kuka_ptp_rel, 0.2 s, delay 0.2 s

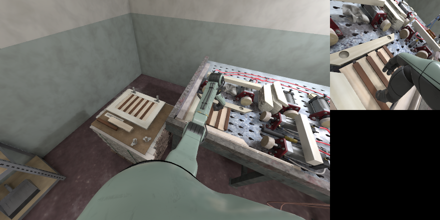R joints 43 49 69 -20 -109 61, 555 -501 889, 11 26 -96, -36 -89 -28, 64, tips 20 14 149, 31 98 150, 8 98 150, -14 48 79. Torso joints 544. Base. Head -15 50. Camera 104 -20 1520, 62 -17 -77, -26 -97 0

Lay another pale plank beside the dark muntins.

PTP_REL {A1 -4.69, A2 -0.19, A3 0.93, A4 -0.19, A5 0.41, A6 -2.98}
GRIP(64.9)
